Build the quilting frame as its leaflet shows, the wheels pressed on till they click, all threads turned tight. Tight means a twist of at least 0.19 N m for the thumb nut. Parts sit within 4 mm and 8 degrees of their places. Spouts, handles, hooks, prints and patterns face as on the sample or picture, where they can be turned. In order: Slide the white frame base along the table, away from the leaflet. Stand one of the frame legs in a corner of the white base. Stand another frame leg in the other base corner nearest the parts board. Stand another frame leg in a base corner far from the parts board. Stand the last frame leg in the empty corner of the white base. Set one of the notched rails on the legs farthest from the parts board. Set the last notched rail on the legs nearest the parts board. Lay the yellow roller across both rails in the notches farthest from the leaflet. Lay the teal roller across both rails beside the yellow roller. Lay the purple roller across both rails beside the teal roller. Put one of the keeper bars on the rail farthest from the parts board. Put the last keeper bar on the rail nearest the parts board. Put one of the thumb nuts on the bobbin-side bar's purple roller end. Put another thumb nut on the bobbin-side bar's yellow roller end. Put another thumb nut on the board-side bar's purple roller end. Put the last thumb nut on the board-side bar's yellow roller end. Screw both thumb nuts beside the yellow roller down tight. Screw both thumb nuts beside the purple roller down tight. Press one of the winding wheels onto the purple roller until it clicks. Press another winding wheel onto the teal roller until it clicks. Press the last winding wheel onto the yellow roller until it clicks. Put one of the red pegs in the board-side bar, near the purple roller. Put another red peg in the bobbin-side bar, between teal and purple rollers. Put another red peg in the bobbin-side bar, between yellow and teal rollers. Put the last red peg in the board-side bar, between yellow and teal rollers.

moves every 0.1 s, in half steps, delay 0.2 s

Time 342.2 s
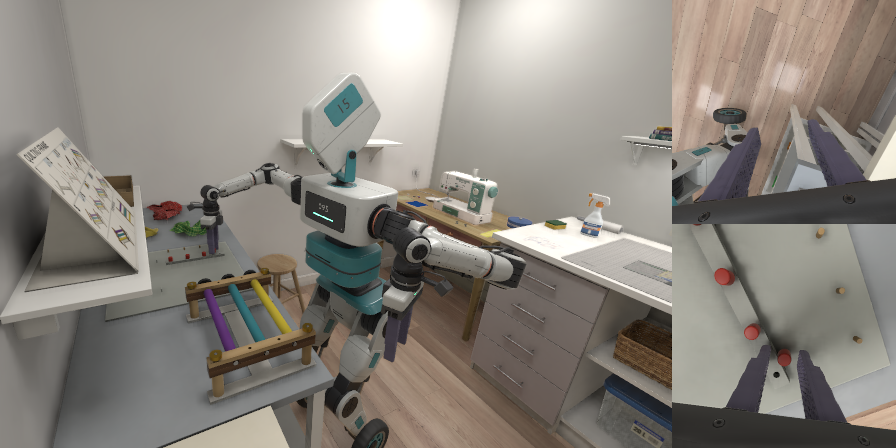C520 R377668599500600500505500600034e432587648 L547633414500600500447500415061e613589441

hold
hold
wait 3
R503472495
R507444486500496500500
R520432463501492498500
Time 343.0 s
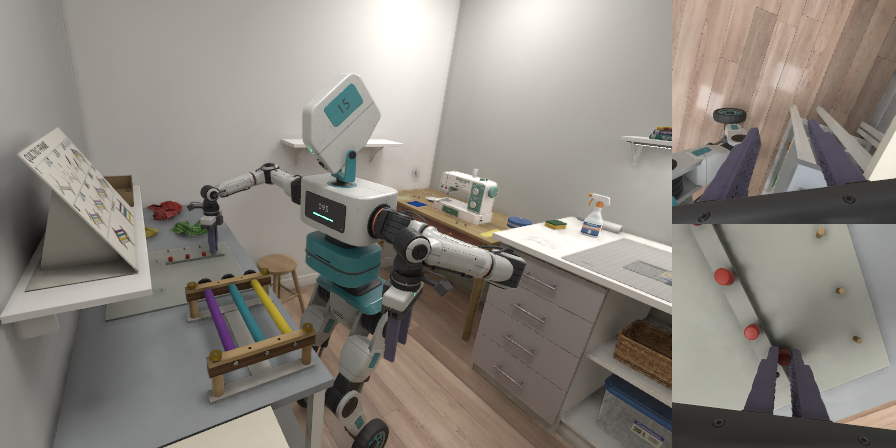C520 R377668599500600500505500600015e432587648 L547633414500600500447500415061e613589441

R534432439502488497500
R543440423505486496500
R545448415505484496500
R545454412502484497500
R548460411499484497500
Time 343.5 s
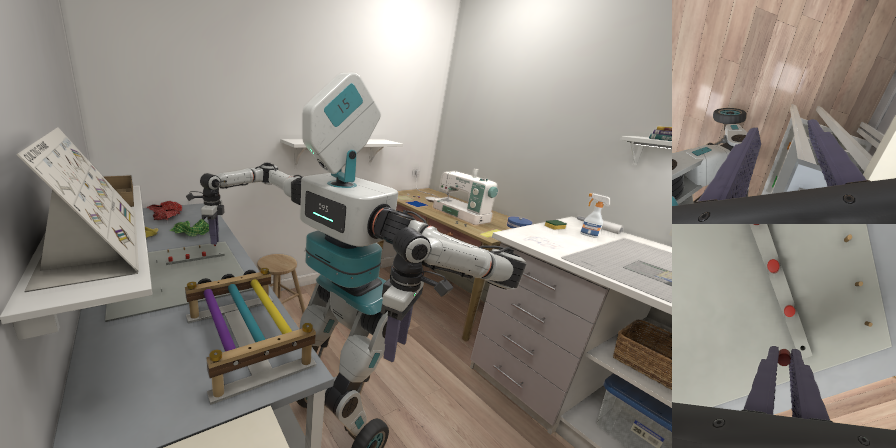C520 R384651586501600502497498600015e429587645 L547633414500600500447500415061e613589440

R548466407499484497500
R548468404499484497500
R548472404499482497500e445488427 Le501500498
R547476406499482497500
R546478403498484499500
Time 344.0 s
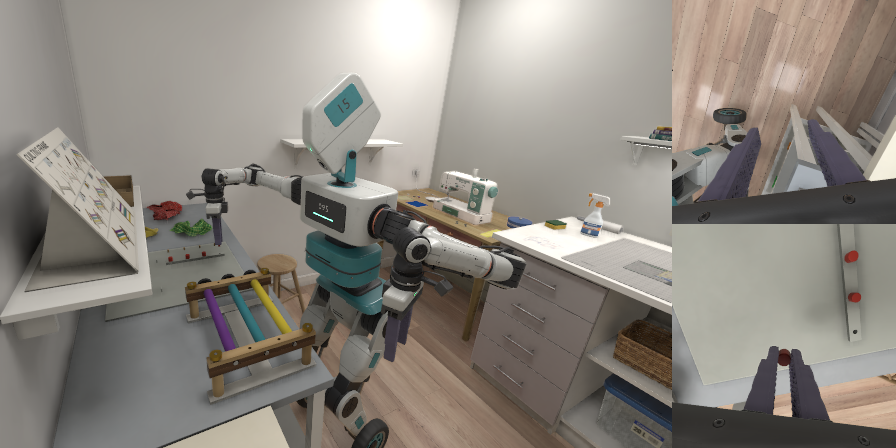C520 R397641561502600504481497598015e414587630 L547633414500600500447500415061e613589440

R545484400498484499500
R544486399497482501500
R543488401496482499500e474486403
R541492400494484501500e482484401
R538498398494486501500e489484401
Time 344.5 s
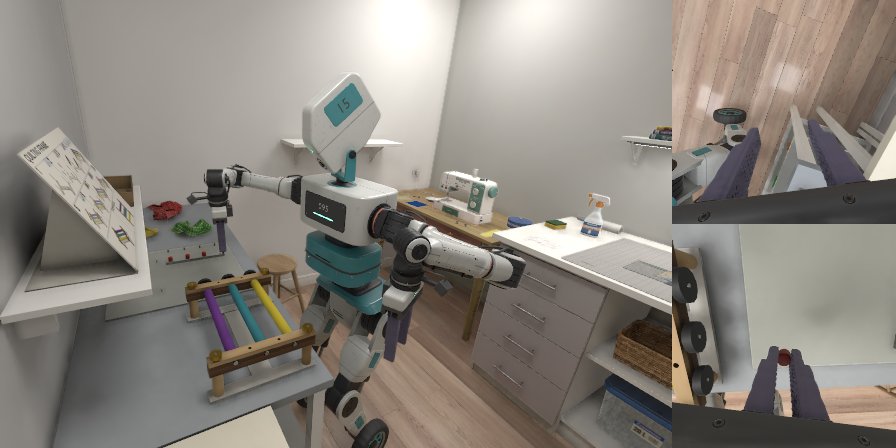C520 R409635534502600504465497594015e401583604 L547633414500600500447500415061e613589441

R531506400496486502500e496494403
R522510406496488502500e500502413
R511516426496490502500e504504433
R501518448496492502500
R499512473
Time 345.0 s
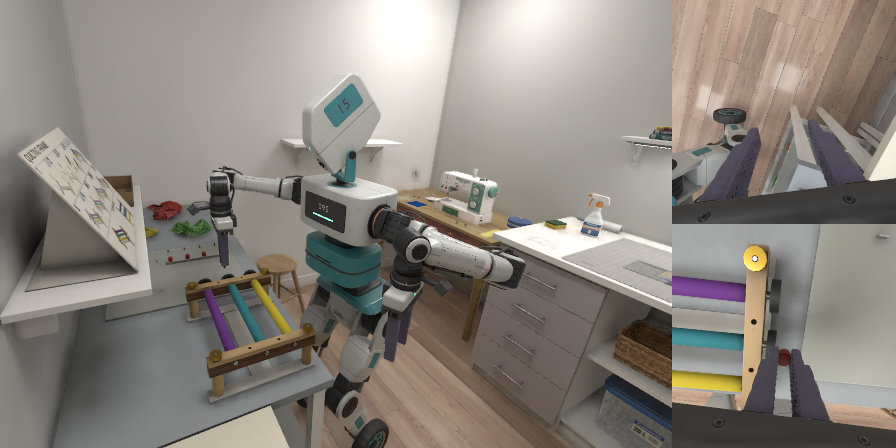C520 R419635507501600502452499588015e398580577 L547633414500600500447500415061e613590440

R498504492
hold
hold
R493504486498500499500
R487510472
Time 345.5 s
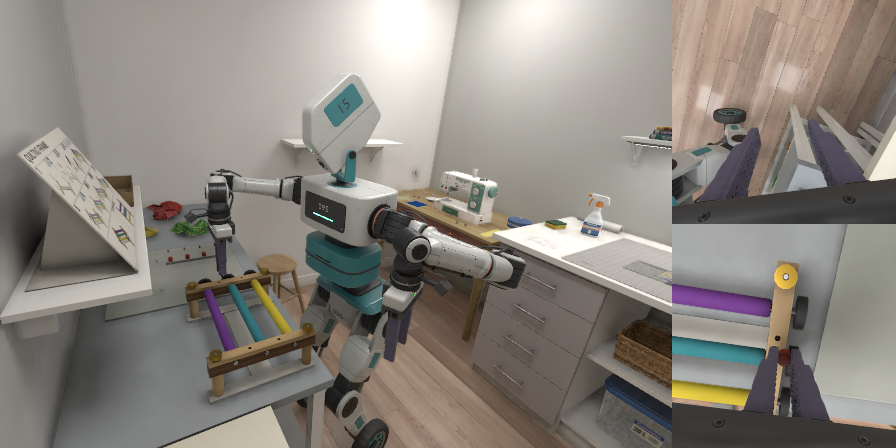C520 R419638500500600500449500586015e399581571 L547633414500600500447500415061e613590440

R491514477
R497514491
R500516500
R501516503
R500518500
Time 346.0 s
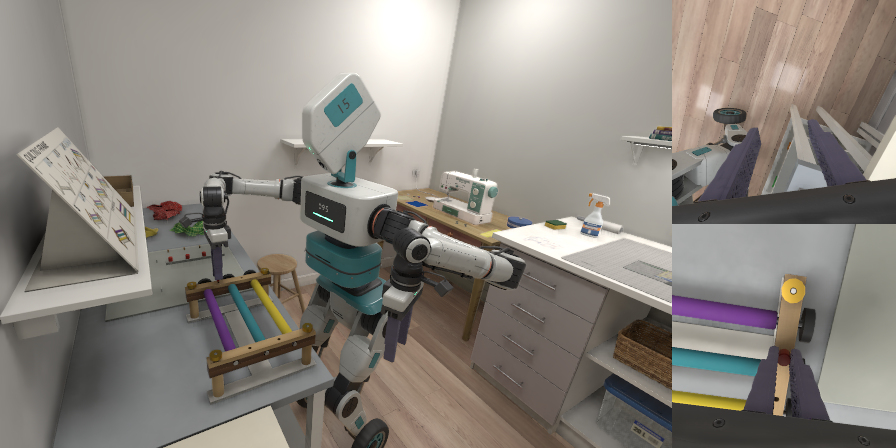C520 R417640495500600500449501586015e399582568 L547633414500600500447500415061e613590440

R500526500
hold
R499522502
hold
hold
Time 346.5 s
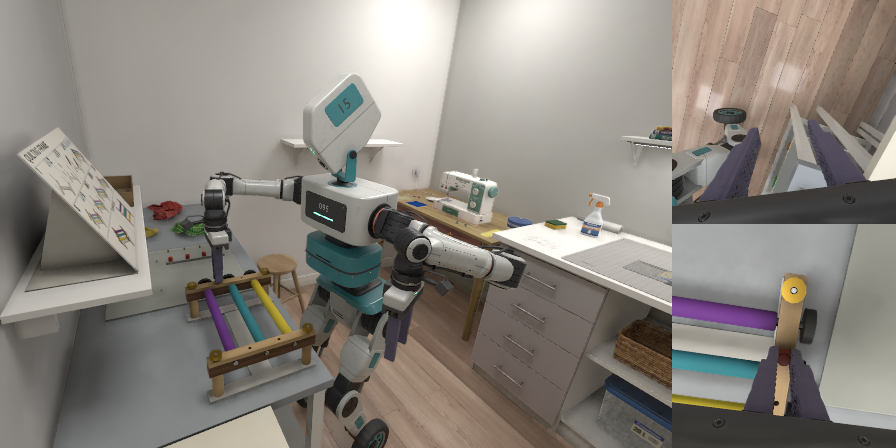C520 R417642495500600499449501586015e399583568 L547633414500600500447500415061e613589441

R499526502
R499530502
R499532502
R499532502
hold
hold
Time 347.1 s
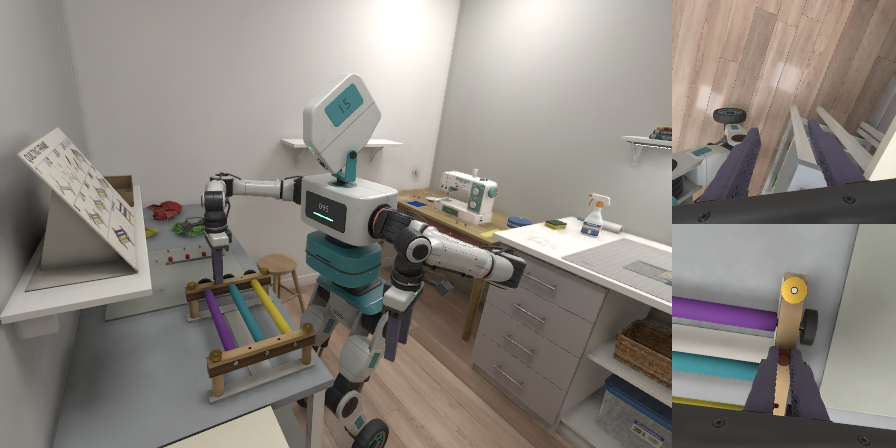C520 R417643495500600499449501586015e399584569 L547633414500600500447500415061e613590440

R499532502
R499534502
R499536502
hold
hold
R499518502
R499504502
R499500502
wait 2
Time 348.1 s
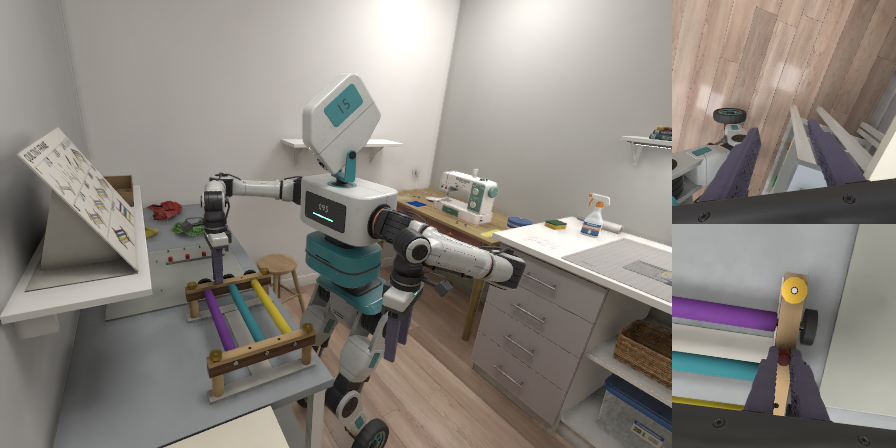C520 R417643495500600499449501586015e399584568 L547633414500600500447500415061e613590440

hold
R499500502500500500519
hold
hold
hold
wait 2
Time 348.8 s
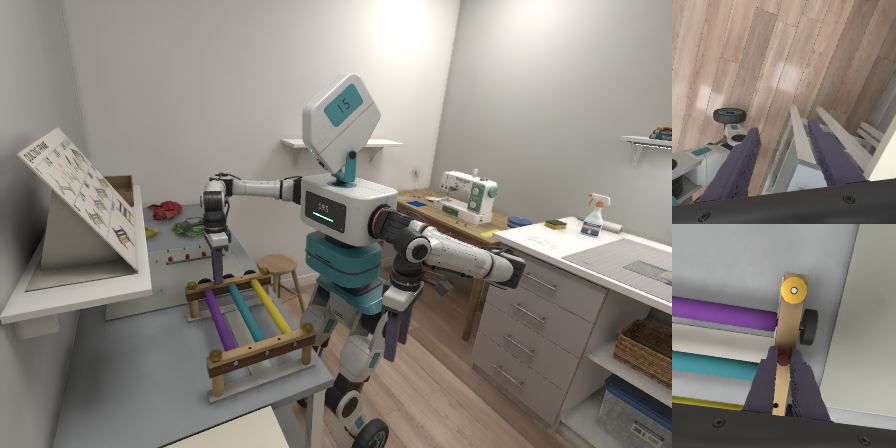C520 R417643495500600499449501586026e399584569 L547633414500600500447500415061e613590440

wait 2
R494476506499500502500
R485456519498498503500
R468460548494496508500
R450476575494496513500
R441488588491496513500
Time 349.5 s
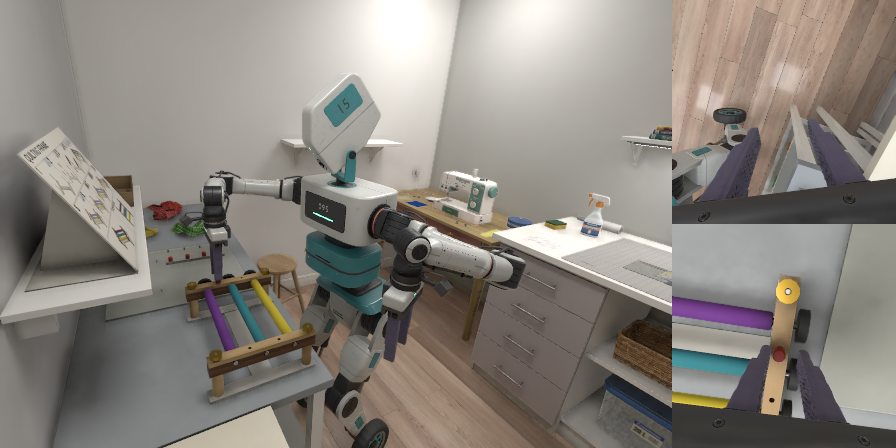C520 R415638497499600498449501586034e399582571 L547633414500600500447500415061e613590440

R440498590491494513500
R441506588490494515500
R442510589490494515500
R442512589489492517500
R444514587489492517500
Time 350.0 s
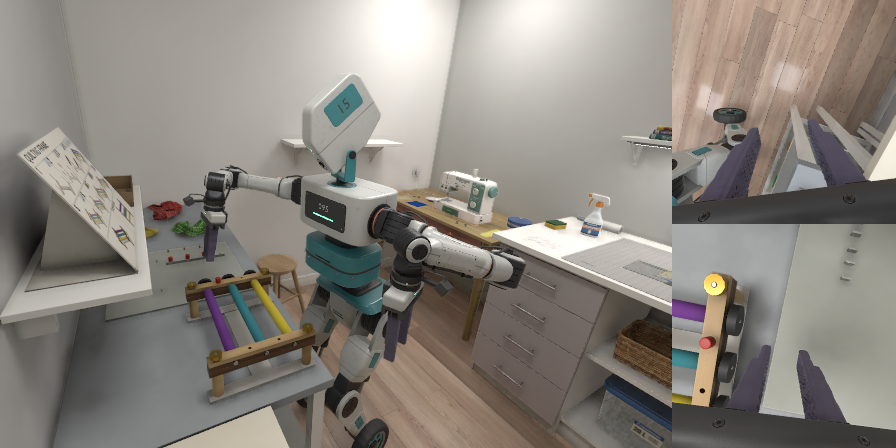C520 R400636520486598489445502583034e400583601 L547633414500600500447500415061e613590440

R442516586489494517500
R442518586489494517500
R444520587489492517500
R444522587489492517500
R443526585487494515500e588502574
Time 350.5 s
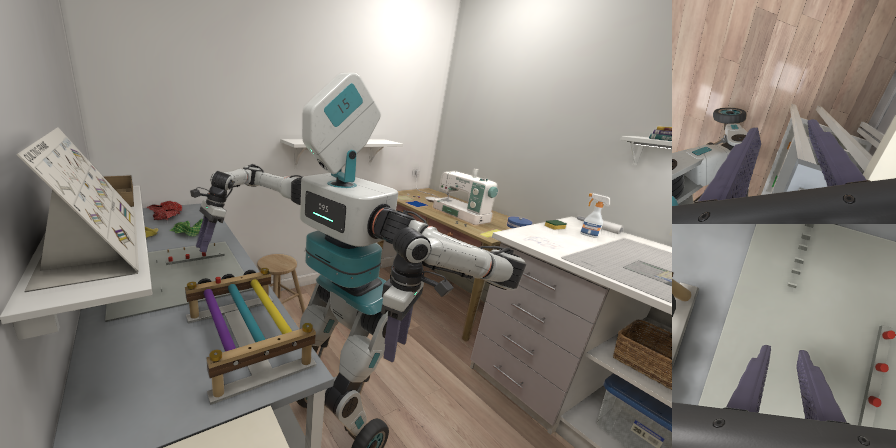C520 R384640544472593476439502579034e416587633 L547633414500600500447500415061e613590440

R443528585487494515500e585504560
R442532582487494515500e575504546
R444536580488492514500e561500531
R446540572488492514500e545504523
R450542560491494513500e527504513
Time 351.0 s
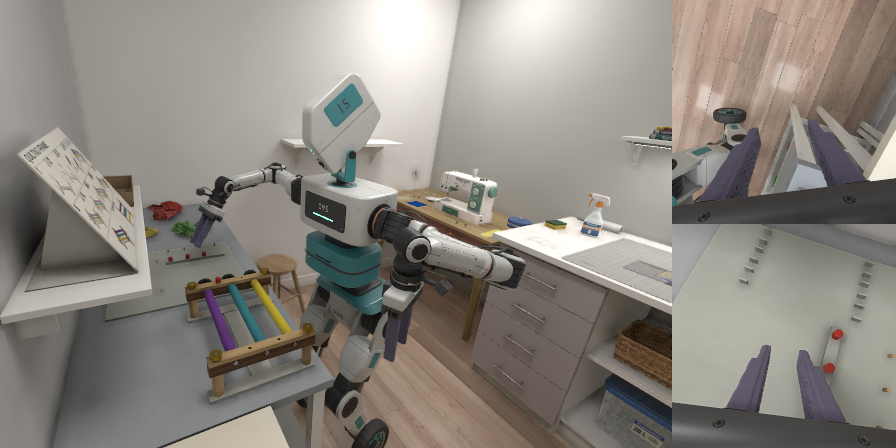C520 R369647568461585463433502574034e440587652 L547633414500600500447500415061e613589440

R462542539493496510500e508504506
R474538521496498507500e497504501 L500500500
R486522507e496502499
R494506501499500502500e497500501
Re501502498
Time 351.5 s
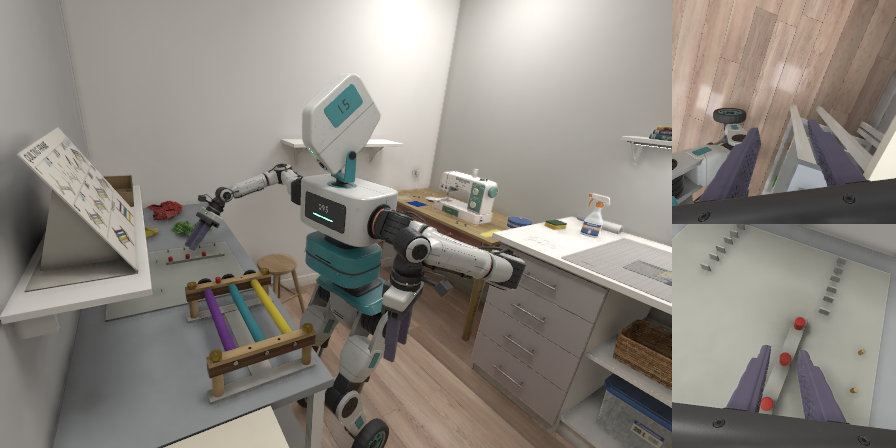C520 R357658582455577454429501571034e446588655 L547633414500600500447500415061e613590440

hold
hold
R497518493
R492534487
R492534487
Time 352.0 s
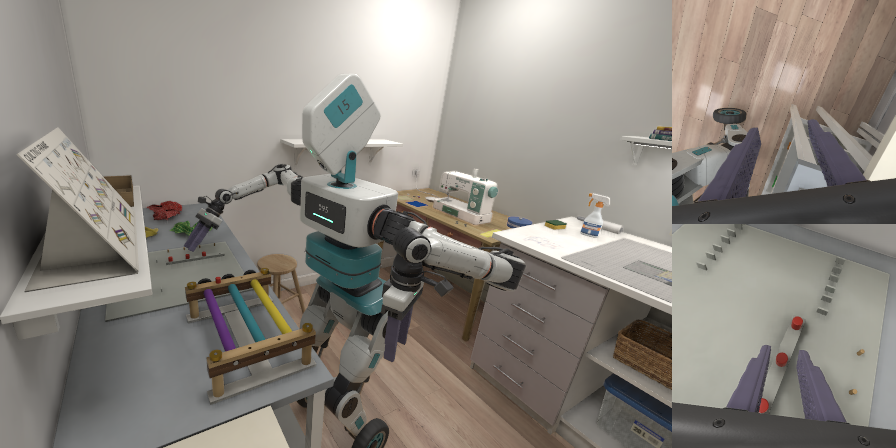C520 R356659582455576454429501571034e446588655 L547633414500600500447500415061e613590440

R493524493502500501500
R498514496
hold
R500500500
hold
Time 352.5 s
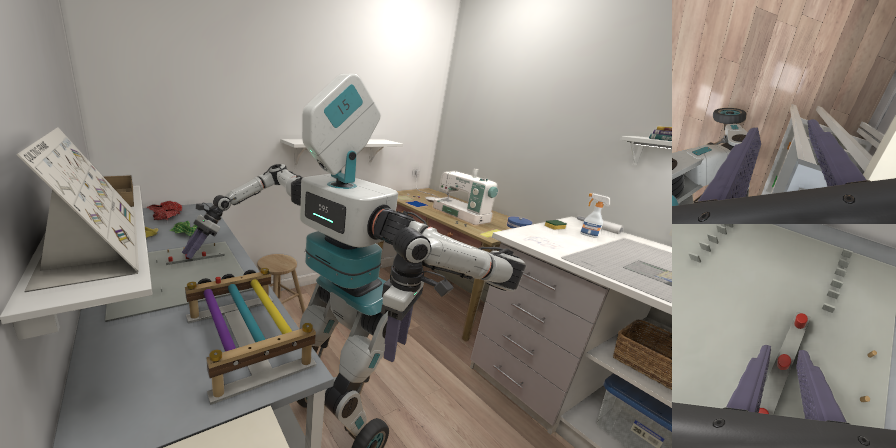C520 R355666579455577455429500571034e441588653 L547633414500600500447500415061e613590440

hold
hold
R500500500500500500474
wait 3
R500500500
hold
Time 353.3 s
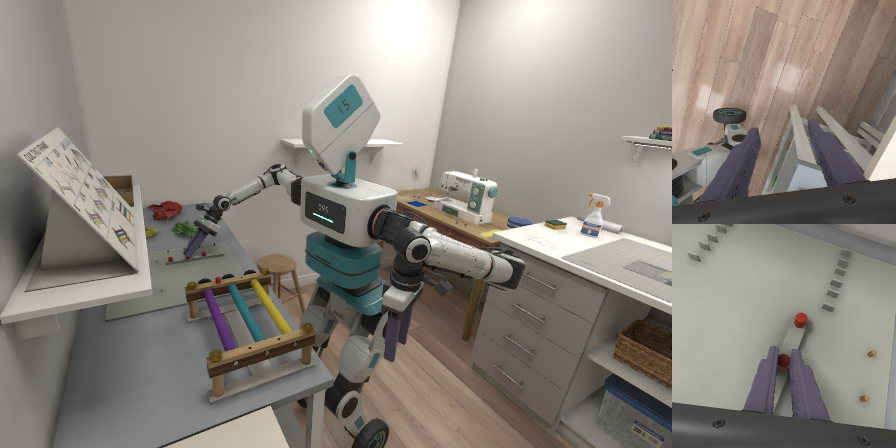C520 R355666579455577455429500571015e441588653 L547633414500600500447500415061e613590440

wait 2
R501472496500498500500
R505442486501496498500
R521428461501494496500
R534428439501490496500
R543436425502488497500e484506492 Le499500502
R550444418502488497500
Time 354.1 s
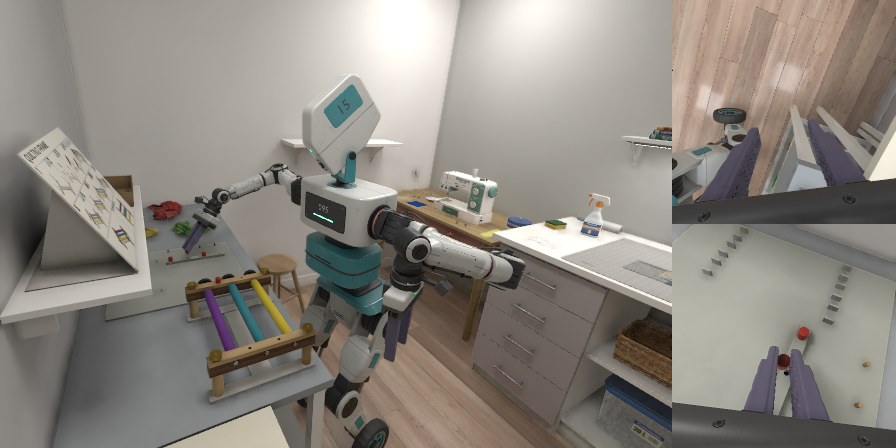C520 R357656575457578454428501569015e442588653 L547633414500600500447500415061e613590440

R554450416502488497500
R558458414501488496500
R561462413499488497500
R562466412499486497500
R565470411499486497500
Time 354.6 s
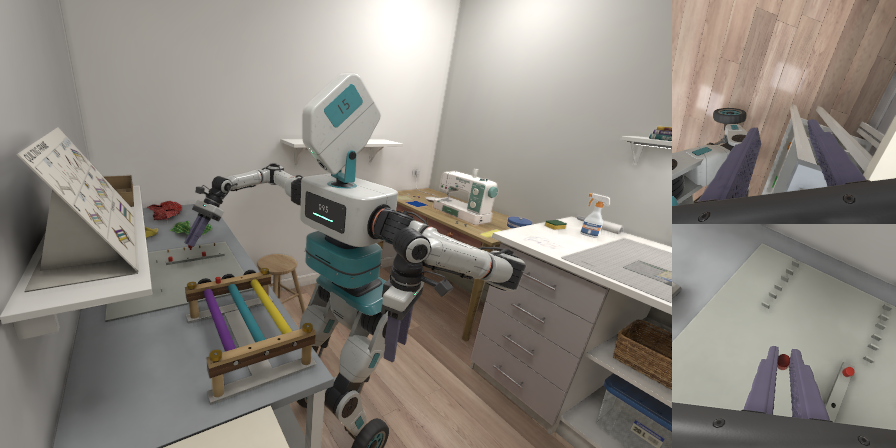C520 R370641553464580451420502561015e435588649 L547633414500600500447500415061e613590440

R565474411499486497500
R566478412499486497500
R566480412499486497500
R566482412499486497500e442488429
R569484412498486499500e443482423 Le504490501
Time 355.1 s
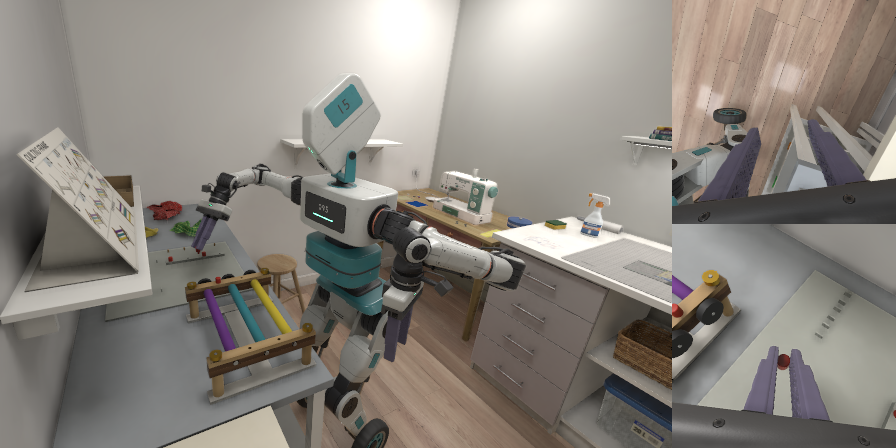C520 R388633529473581448413503550015e420587638 L547633414500600500447500415061e613590440

R569488412498486499500e448486417
R569490412498484499500e453486408
R569492412498484499500
R571492413498486499500
R571496413497486501500
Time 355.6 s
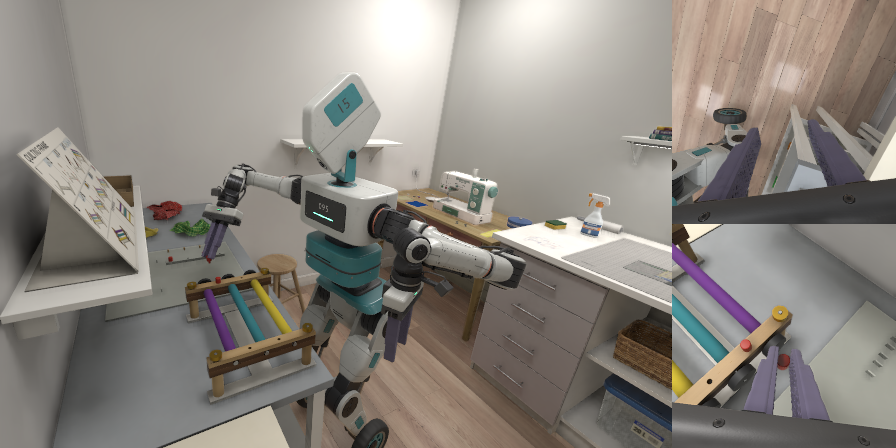C520 R407629504481581444408504538015e405583615 L547633414500600500447500415061e613590441

R571498413497486501500
R571498413497484501500
R569500412497484501500e499490393
R569502412497486501500e506490398
R568504413496486502500e515494399
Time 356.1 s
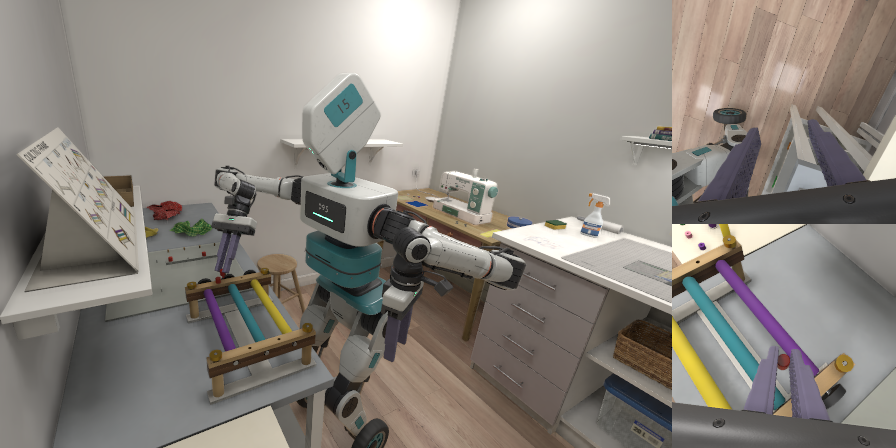C520 R426628480489580441403504525015e398581585 L547633414500600500447500415061e613590440

R568506413496486502500
R568508413496486502500
R566512412496488502500
R565514411496488502500
R558516414495488504500e544506421
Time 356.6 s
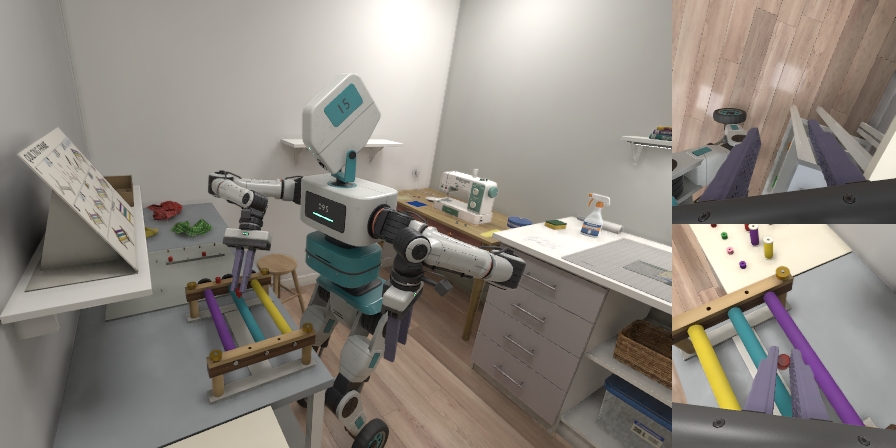C520 R445629456495579439401503511015e403580556 L547633414500600500447500415061e613590440

R549520420495488504500
R535520434496490502500
R521518451496494502500
R506510473
hold
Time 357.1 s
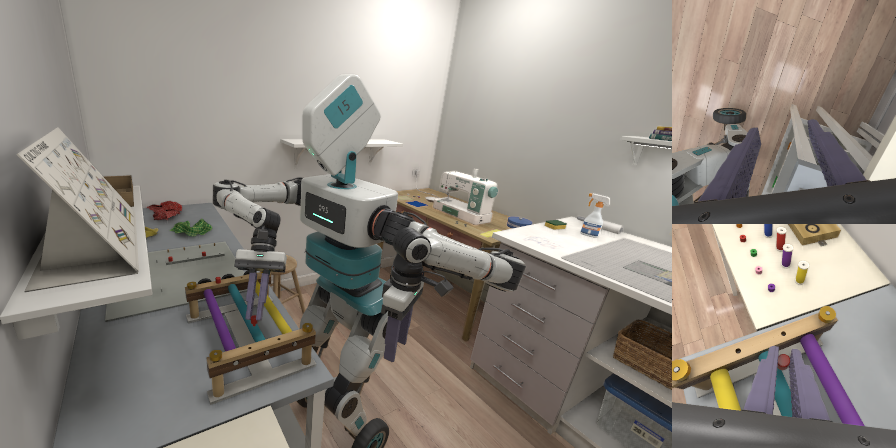C520 R460634433500577437400501501015e414583535 L547633414500600500447500415061e613591440

hold
hold
hold
hold
R497504479
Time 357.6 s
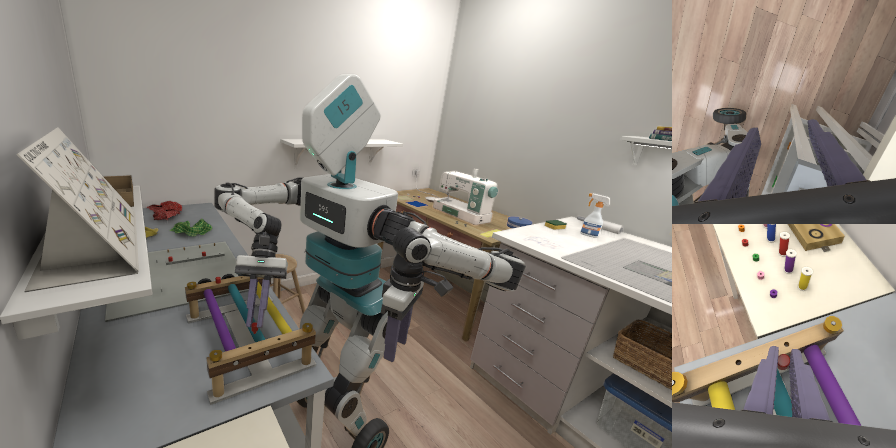C520 R461636430500577436400500500015e416584533 L547633414500600500447500415061e613590440

R495508458
R497508454
R497506464
R497508479498500499500
R499514494
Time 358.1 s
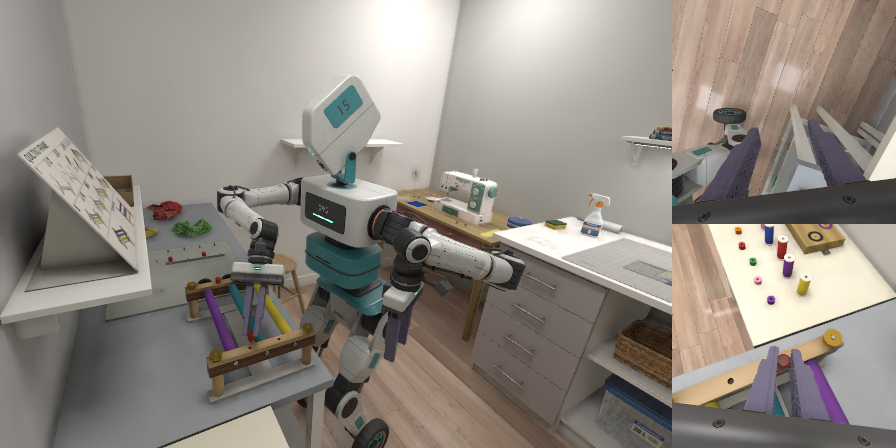C520 R460637422500577436400500500015e419585529 L547633414500600500447500415061e613590440

R500516500
R500516500
R500520500
R500528500
R500530500
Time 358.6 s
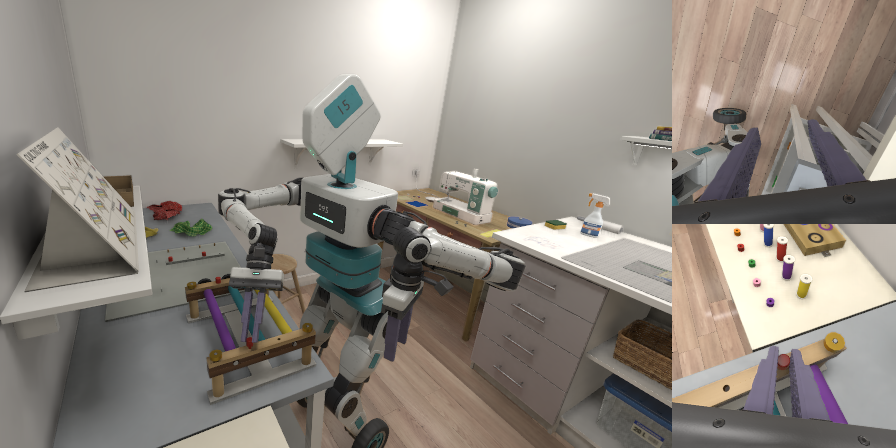C520 R460639420500576435400500500015e420587528 L547633414500600500447500415061e613590440

hold
hold
R500536500
R500542500
R498548499
R500552500
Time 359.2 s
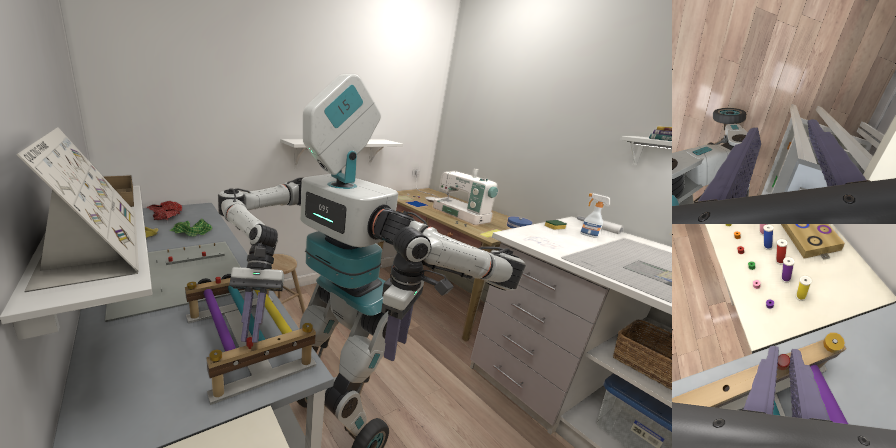C520 R460639420500575433400500500015e420588528 L547633414500600499447500415061e613590440

hold
hold
hold
R500546500
R500548500
hold
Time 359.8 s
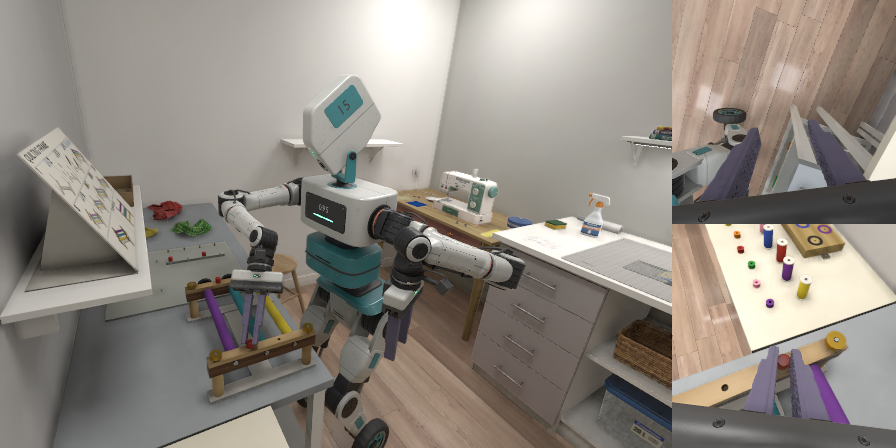C520 R460641420500574433400500500015e420589529 L547633414500600499447500415061e613590440

R500544500
hold
hold
R500546500
R500550500
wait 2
R500528500
R500508500
R500504500
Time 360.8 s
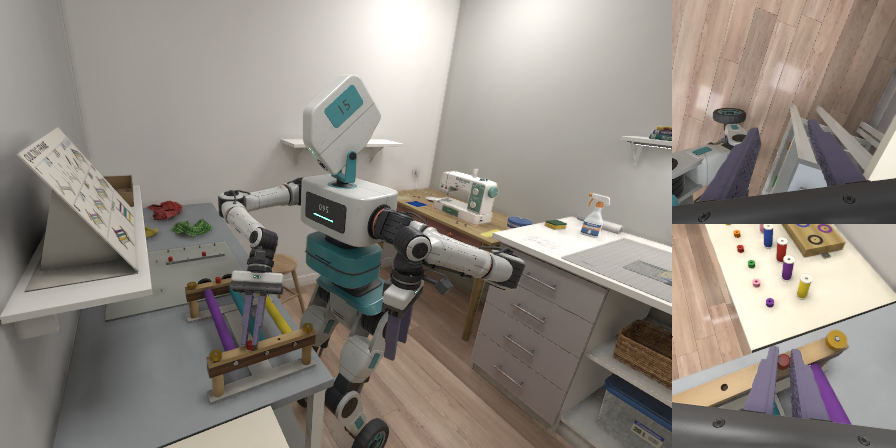C520 R460642420500574433400500500015e420590529 L547633414500600499447500415061e613590440

R500502500
hold
hold
R499502502502500501519
hold
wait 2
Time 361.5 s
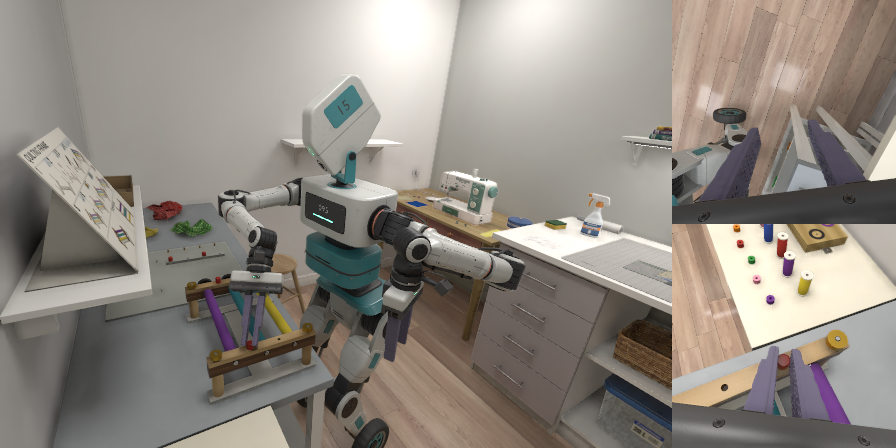C520 R460642420500576436400500500015e421589528 L547633414500600500447500415061e613590440

hold
hold
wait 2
R498472503
R491446513498502499500
R472442541499504497500
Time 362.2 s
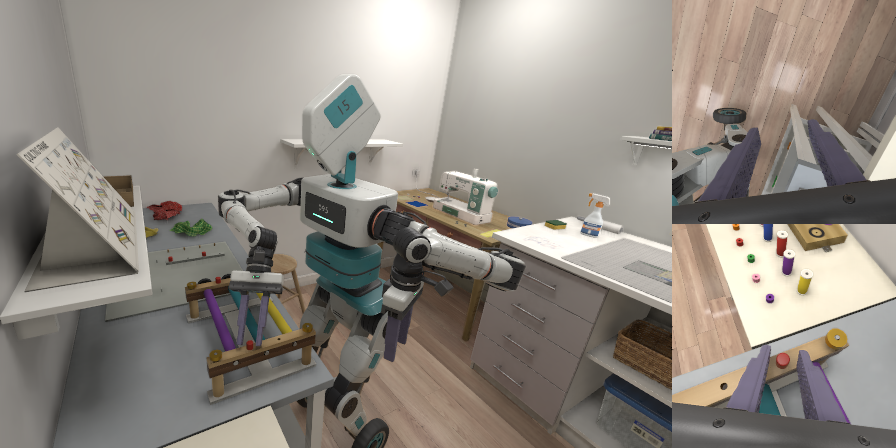C520 R460642420500577436400500500034e421588528 L547633414500600500447500415061e613590440

R452454567501506498500e451468561
R440468582500506500500
R438482588500508500500
R437490590501508498500
R436496592501508498500
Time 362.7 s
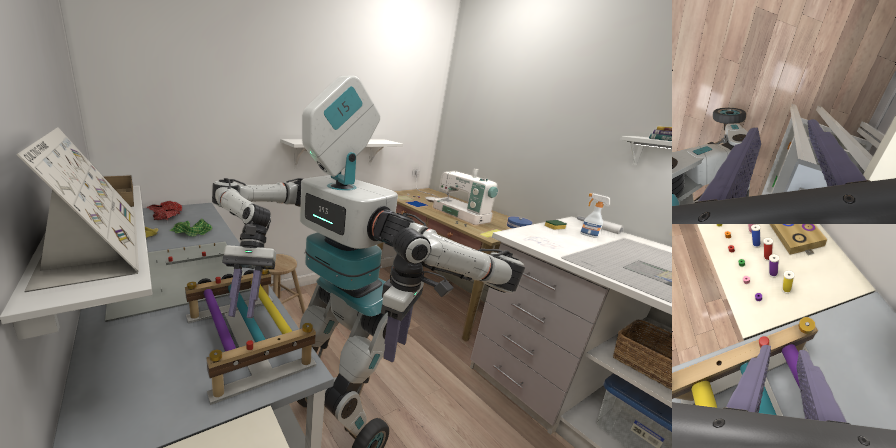C520 R451629434498576435400501504034e411581540 L547633414500600500447500415061e613592440

R436500592501508498500
R434502591503508499500e470498602
R434504591503508499500
R437506590501508498500
R437510590501508498500
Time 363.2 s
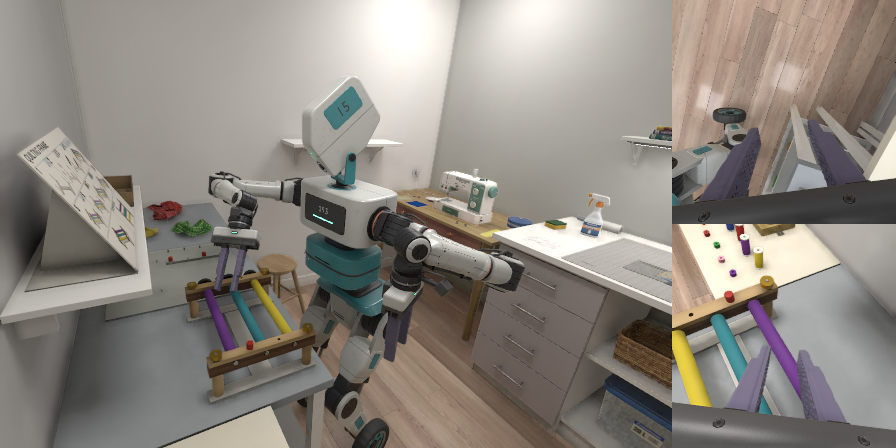C520 R433627458494576435401502512034e400582567 L547633414500600500447500415061e613591440

R435510589502508501500
R435510589502510501500e511504609
R434510588501510498500
R434512588501508498500
R435516589502508501500
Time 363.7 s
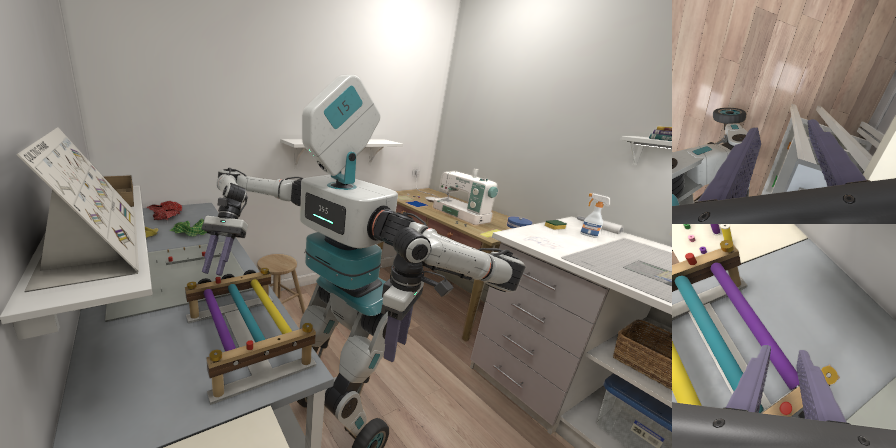C520 R416629483489576436402502520034e399584597 L547633414500600500447500415061e613591440

R435514589502510501500
R435514586500510500500
R433516585500508500500
R432520587503508499500
R434520588503510499500
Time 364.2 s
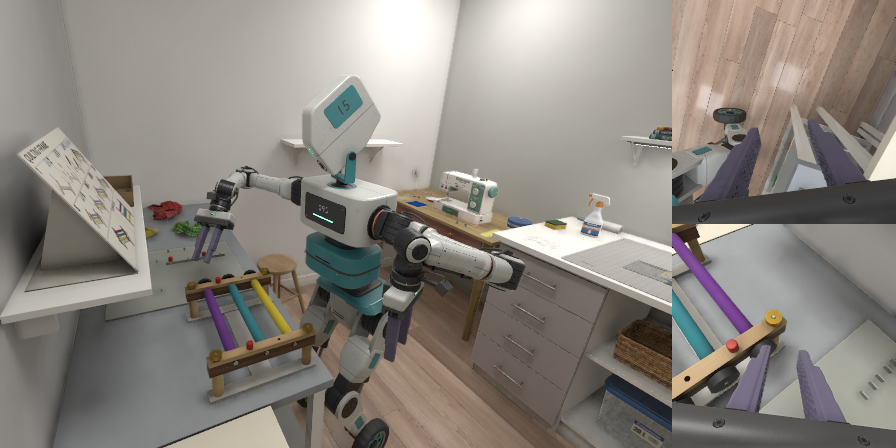C520 R398633508484576437404502528034e410588625 L547633414500600500447500415061e613591440

R435520586502510501500
R435522586502510501500
R433524585500508500500
R431526584500508500500e535502531
R432526582502508501500e529504525
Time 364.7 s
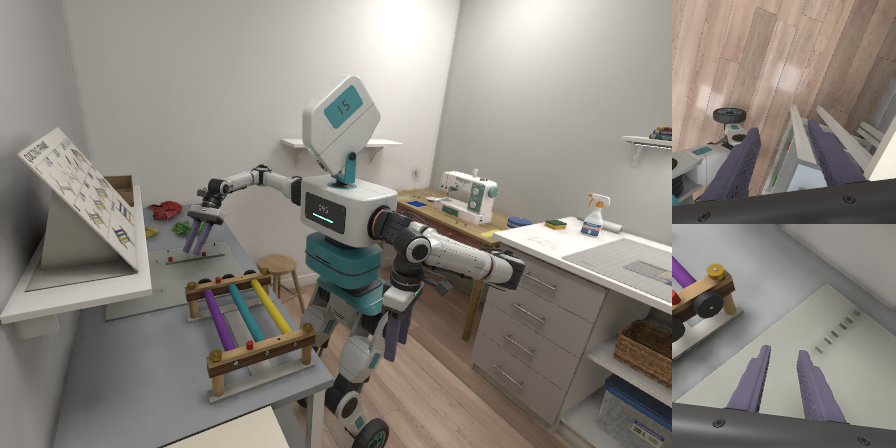C520 R380638532478577440407502536034e424588641 L547633414500600500447500415061e613591440

R432526582502508501500e521502519
R432528582502510501500e515500513
R431534581502510501500e509502508
R431538577501508503500e501502503
R434540569501506503500e493502496
